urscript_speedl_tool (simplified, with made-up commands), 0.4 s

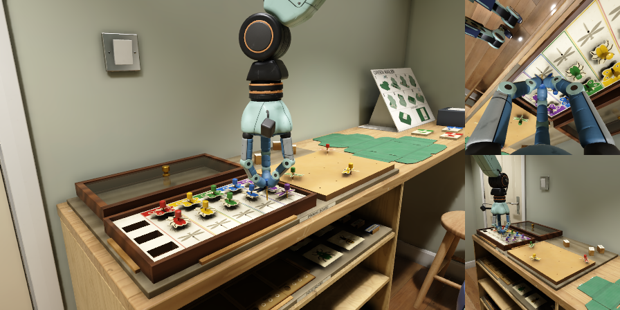R 59 205 567, 1 100 0, -83 0 56, 5, tips 0 -11 146, 9 5 146, -9 5 146. Base. Camera 291, -1 27 96, 100 3 0

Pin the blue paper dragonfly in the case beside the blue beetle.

speedl(in_tool([-0.001, -0.004, 0.017, -0.11, -0.04, 0.03]), a=5)
rq_move(255)
set_thumb([0.000, 0.000, 0.000])
set_index([0.000, 0.000, 0.000])
set_middle([0.000, 0.000, 0.000])
set_base([0.000, 0.000, 0.000])
